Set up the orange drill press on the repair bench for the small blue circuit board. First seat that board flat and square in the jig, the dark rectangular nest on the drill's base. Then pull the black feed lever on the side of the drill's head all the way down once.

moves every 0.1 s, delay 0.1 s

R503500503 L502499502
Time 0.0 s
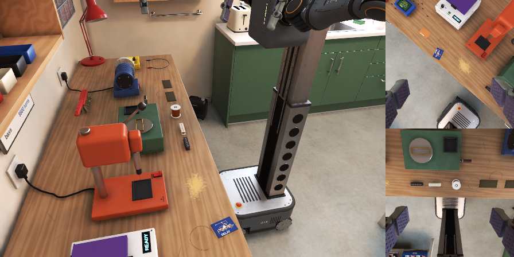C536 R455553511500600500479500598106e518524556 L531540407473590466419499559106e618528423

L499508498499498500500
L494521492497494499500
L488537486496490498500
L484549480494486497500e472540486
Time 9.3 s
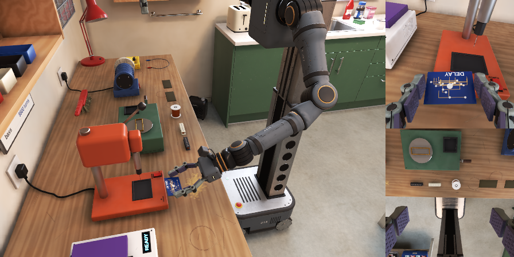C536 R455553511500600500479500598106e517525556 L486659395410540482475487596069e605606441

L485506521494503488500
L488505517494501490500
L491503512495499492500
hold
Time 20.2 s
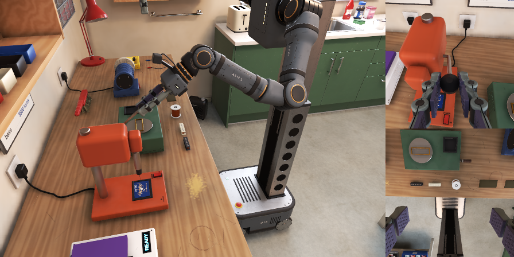C536 R455553511500600500479500598106e517525556 L463602419423559474468500595024e580604441

hold
hold
hold
hold
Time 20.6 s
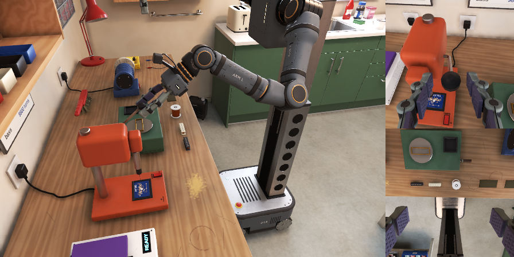C536 R455553511500600500479500598106e517525556 L464602418423558474468500595048e581604441

L504499503500500500506
L512499505
L522498510500500500517
L531498518
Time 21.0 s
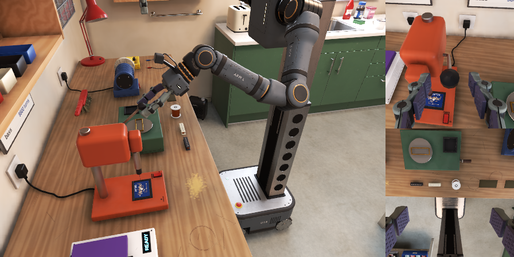C536 R455553511500600500479500598106e517525556 L465602419423558474468500595056e582604440

L536498525500500500535
L538499530
L536499530500500500528
L532499527
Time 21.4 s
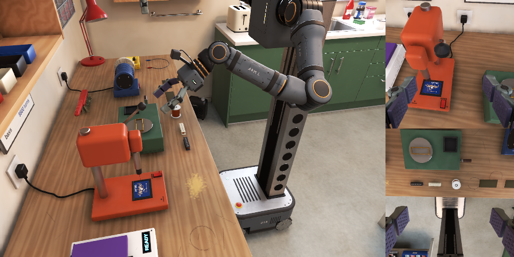C536 R455553511500600500479500598106e517525556 L477602427423558473467500595096e595598433

L524499520
L514499512
hold
hold
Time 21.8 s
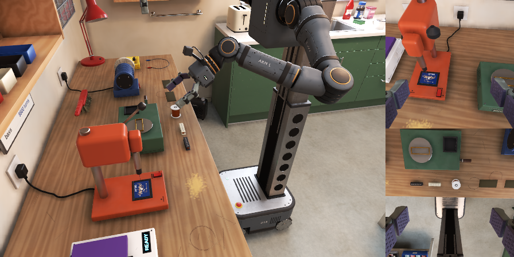C536 R455553511500600500479500598106e517525556 L484602434423558473467500595106e604587426

hold
hold
hold
hold
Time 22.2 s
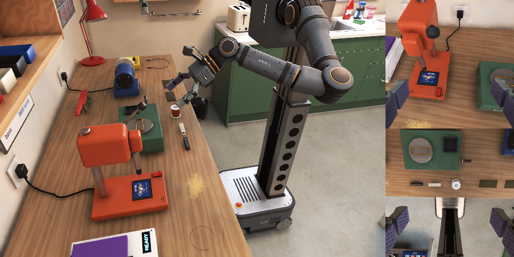C536 R455553511500600500479500598106e517525556 L484602434423558474468500595106e604587426

hold
hold
hold
hold
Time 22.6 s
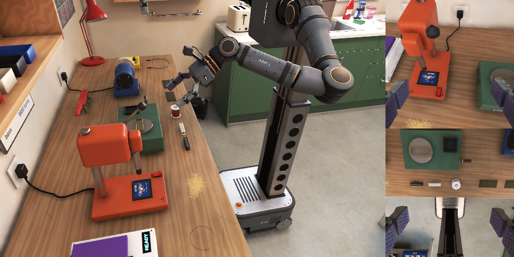C536 R455553511500600500479500598106e517525556 L484602434423558474468500595106e604587426

hold
hold
hold
hold
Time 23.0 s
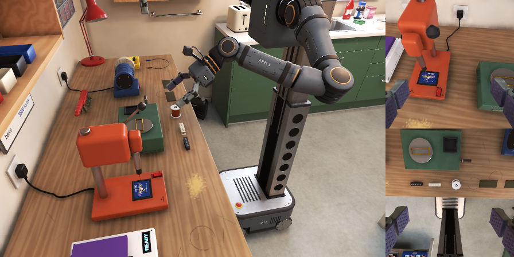C536 R455553511500600500479500598106e517525556 L484602434423558474468500595106e604587426

done
